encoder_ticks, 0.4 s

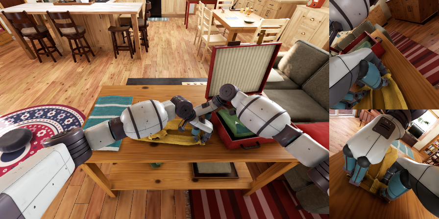R joints 66 41 -48 84 89 -72 -62, 719 -199 804, 0 2 -100, 6 100 2, 13, tips 21 40 154, 30 74 155, 6 72 155. L joints 76 17 -74 90 73 -59 -31, 616 -191 804, 1 -2 -100, 5 100 -2, 6, tips 21 -43 153, 30 -69 155, 6 -70 155. Torso joints 483. Base. Head 0 45. Camera 194 0 1449, 71 0 -71, 0 -100 0
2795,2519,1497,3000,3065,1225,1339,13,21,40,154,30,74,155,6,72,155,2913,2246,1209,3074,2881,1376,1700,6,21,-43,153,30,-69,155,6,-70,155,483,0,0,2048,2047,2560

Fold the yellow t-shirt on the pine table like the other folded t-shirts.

2795,2514,1496,2998,3063,1228,1340,0,21,50,153,30,65,155,6,64,155,2911,2251,1210,3075,2883,1376,1696,0,21,-47,153,30,-68,155,6,-61,155,483,0,0,2048,2047,2560
